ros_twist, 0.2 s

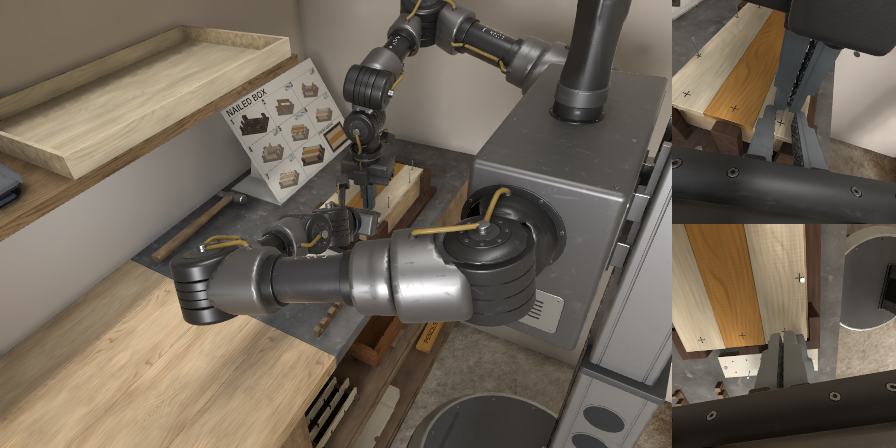R 453 -94 928, 0 0 -100, -99 -16 0, 3. L 450 -79 906, 14 -86 -48, -99 -16 0, 18. Base. Camera -36 672 1589, 48 -62 -62, -83 -56 -9

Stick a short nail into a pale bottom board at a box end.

right_twist: {linear: {x: 0.000, y: 0.000, z: 0.000}, angular: {x: 0.00, y: 0.00, z: 0.00}}
right_gripper: {position: 0.000}
left_twist: {linear: {x: 0.000, y: 0.000, z: 0.000}, angular: {x: 0.00, y: 0.00, z: 0.00}}
left_gripper: {position: 0.000}
cmd_vel: {linear: {x: 0.000, y: 0.000}, angular: {z: 0.00}}
